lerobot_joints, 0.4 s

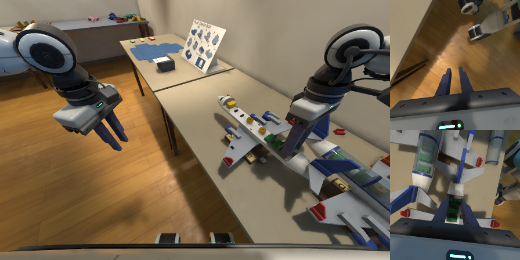R joints 116 59 -108 115 -73 98 -157, 366 -292 145, -15 -9 -98, -50 86 0, 35. L joints 119 55 -111 119 106 -85 136, 386 234 143, 0 0 -100, -97 25 0, 23. Torso joints 268. Base. Head 0 49. Camera 148 0 474, 66 0 -75, 0 -100 0
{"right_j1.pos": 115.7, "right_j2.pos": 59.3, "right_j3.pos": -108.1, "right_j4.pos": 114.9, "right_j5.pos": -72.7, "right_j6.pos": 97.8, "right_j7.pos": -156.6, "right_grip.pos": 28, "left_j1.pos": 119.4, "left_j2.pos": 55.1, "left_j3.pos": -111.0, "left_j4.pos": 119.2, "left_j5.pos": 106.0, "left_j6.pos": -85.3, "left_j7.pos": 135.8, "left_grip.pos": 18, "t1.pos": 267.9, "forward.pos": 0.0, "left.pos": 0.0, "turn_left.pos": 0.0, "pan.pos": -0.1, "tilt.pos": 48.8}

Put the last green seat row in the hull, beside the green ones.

{"right_j1.pos": 113.8, "right_j2.pos": 59.4, "right_j3.pos": -108.7, "right_j4.pos": 115.2, "right_j5.pos": -74.4, "right_j6.pos": 96.2, "right_j7.pos": -156.6, "right_grip.pos": 23, "left_j1.pos": 119.4, "left_j2.pos": 55.0, "left_j3.pos": -111.0, "left_j4.pos": 119.2, "left_j5.pos": 106.0, "left_j6.pos": -85.3, "left_j7.pos": 135.8, "left_grip.pos": 18, "t1.pos": 267.9, "forward.pos": 0.0, "left.pos": 0.0, "turn_left.pos": 0.0, "pan.pos": -0.1, "tilt.pos": 48.7}
